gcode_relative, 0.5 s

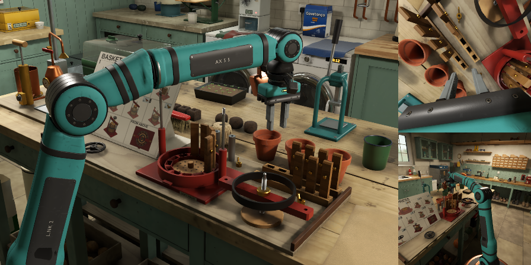R 785 -51 184, 0 -1 -100, -100 6 0, 34. Camera 15 -969 660, 45 80 -39, 87 -49 0

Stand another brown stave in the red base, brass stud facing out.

G91 G1 X28.9 Y-32.2 Z-17.5 A0.6 B0.1 C15.7 S33.7
